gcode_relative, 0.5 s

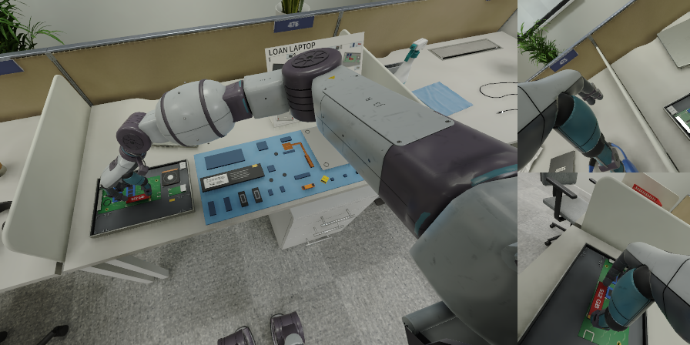R 595 283 804, -9 -1 -100, 3 100 -1, 35, tips 21 19 153, 22 94 155, 9 56 79. L 642 580 1022, 0 0 -100, -100 0 0, 119, tips 21 13 152, 30 -130 154, 6 -130 154. Base. Head -17 58. Camera 179 -19 1434, 51 -15 -85, -29 -96 0

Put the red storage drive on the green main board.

T1 G91 G1 X1.0 Y8.1 Z-8.9 A0.0 B0.0 C0.0 S19.8
